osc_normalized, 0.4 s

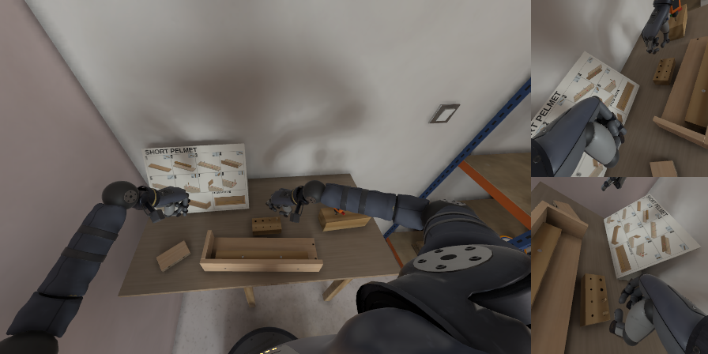R 497 -254 948, 6 1 -100, 81 59 5, 3, tips 18 33 105, 19 59 105, 6 43 73, -10 41 65, -21 39 59. L 577 73 1037, 0 0 -100, -52 85 0, 0, tips 22 -44 81, 17 -47 124, 6 -43 75, -10 -40 66, -22 -39 60. Base. Camera 124 -33 1603, 63 -28 -72, -41 -91 0

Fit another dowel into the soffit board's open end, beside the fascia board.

[0.052, -0.011, -0.199, -0.024, 0.082, 0.213, 0.82, -0.007, -0.077, 0.040, -0.018, 0.087, 0.047, 0.000, 0.000, 0.017, 0.000, -0.007, 0.018, -0.002, 0.000, 0.008, 0.147, 0.099, 0.130, -0.004, 0.005, 0.457, 1.00, 0.000, 0.000, 0.000, 0.000, -0.012, 0.001, 0.000, 0.000, 0.000, 0.000, 0.000, 0.000, 0.000, 0.000, 0.000, 0.000, 0.000, 0.000]
